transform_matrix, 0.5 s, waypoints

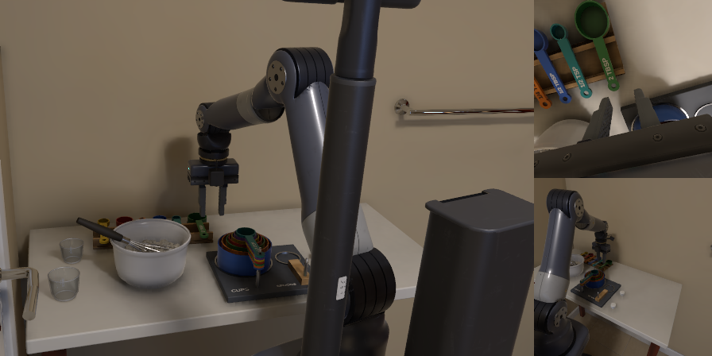R 557 12 932, -1 0 -100, -25 -97 1, 34. Base. Camera -577 593 1491, 79 -51 -35, -52 -85 7
matrix: 0.967 -0.253 -0.012 0.557 -0.253 -0.967 -0.004 0.012 -0.010 0.007 -1.000 0.932; gripper: 0.034
base: 0.000 0.000 0.000

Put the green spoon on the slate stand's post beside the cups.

matrix: 0.964 -0.265 -0.003 0.614 -0.265 -0.964 -0.002 0.012 -0.003 0.002 -1.000 0.916
base: 0.000 0.000 -0.001
